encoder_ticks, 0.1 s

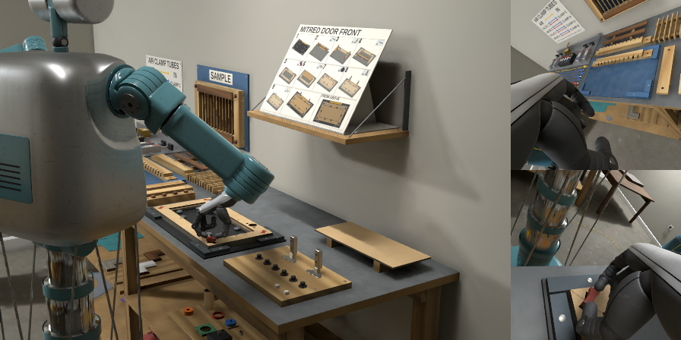R joints 26 47 -45 96 87 -81 -75, 313 -228 16, -14 -5 -99, -28 96 -1, 10, tips 18 29 107, 18 63 108, 6 44 63. L joints 24 80 -2 136 62 -93 62, 381 382 316, 0 0 -100, -94 -34 0, 21, tips 16 -22 106, 17 -72 108, 7 -44 74. Torso joints 421. Base. Camera -1090 -1182 656, 84 49 -25, 50 -87 0
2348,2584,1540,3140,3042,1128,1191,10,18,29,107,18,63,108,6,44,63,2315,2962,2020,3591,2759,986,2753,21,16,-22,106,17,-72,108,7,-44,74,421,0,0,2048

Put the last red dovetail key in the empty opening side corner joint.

2376,2562,1521,3107,3038,1088,1200,0,18,33,105,19,56,105,6,45,63,2314,2963,2021,3592,2759,986,2753,21,16,-22,106,16,-72,108,7,-44,74,421,0,0,2048
